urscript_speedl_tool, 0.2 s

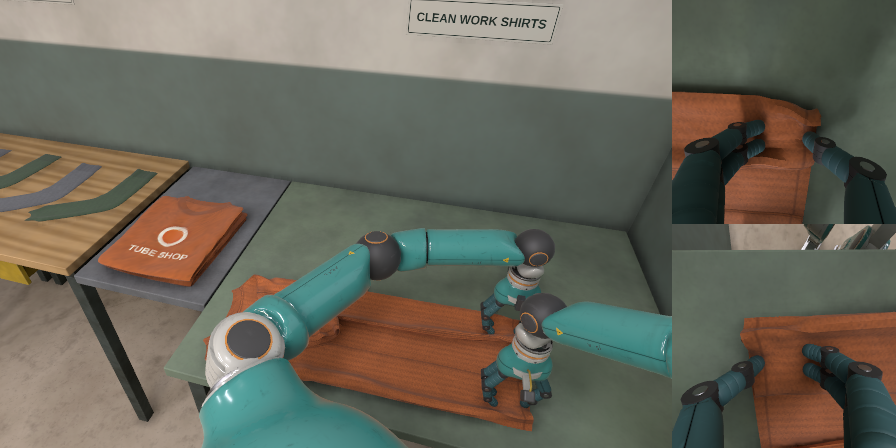R 333 767 464, 0 100 0, -98 0 22, 41, tips 0 -30 146, 12 28 147, -12 28 146. L 378 767 635, 0 100 1, 98 0 -21, 40, tips 0 29 145, 12 -28 147, -12 -28 147. Base. Camera 787, 0 60 80, 100 0 0

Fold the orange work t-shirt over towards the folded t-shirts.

speedl(in_tool([0.000, 0.000, 0.000, 0.00, 0.00, 0.00]), a=5) # right
rq_move(184) # right
set_thumb([0.000, 0.021, 0.000]) # right
set_index([0.000, -0.019, -0.003]) # right
set_middle([0.000, -0.022, -0.001]) # right
speedl(in_tool([0.000, 0.000, 0.000, 0.00, 0.00, 0.00]), a=5) # left
rq_move(183) # left
set_thumb([0.000, -0.021, -0.002]) # left
set_index([0.000, 0.028, 0.000]) # left
set_middle([0.000, 0.026, -0.001]) # left
set_base([0.000, 0.000, 0.00])
